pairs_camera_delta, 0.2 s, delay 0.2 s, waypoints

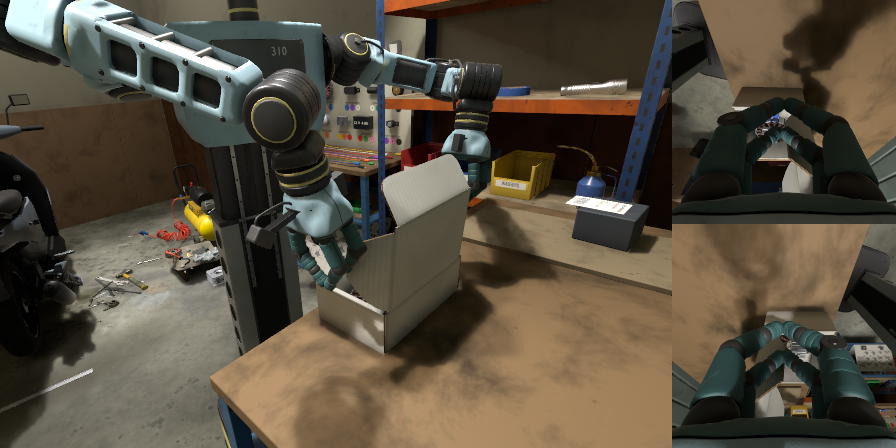R -2 63 485, 23 81 54, -72 -23 65, 0, tips 19 -8 131, 19 5 131, -19 3 130, -19 -5 131. L 238 -48 713, -12 97 21, 72 23 -65, 0, tips 18 7 130, 19 -6 130, -19 -9 130, -19 3 129. Base. Camera 1257, -6 -92 -39

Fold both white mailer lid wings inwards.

R: position x=+13 y=-12 z=+28 rotation rx=+0.2 ry=-0.3 rz=-0.1 grip=+1 thumb thumb_x=+0 thumb_y=+4 thumb_z=-1 index index_x=+0 index_y=-5 index_z=-2 middle middle_x=+0 middle_y=-2 middle_z=-1 ring ring_x=+0 ring_y=+0 ring_z=-1 | L: position x=-30 y=+8 z=-13 rotation rx=+0.1 ry=-0.4 rz=+0.1 thumb thumb_x=+0 thumb_y=-2 thumb_z=-1 index index_x=+0 index_y=+4 index_z=-1 middle middle_x=+0 middle_y=+3 middle_z=-1 ring ring_x=+0 ring_y=-1 ring_z=+0 | base forward=+0 left=+1 turn_left=+0.0
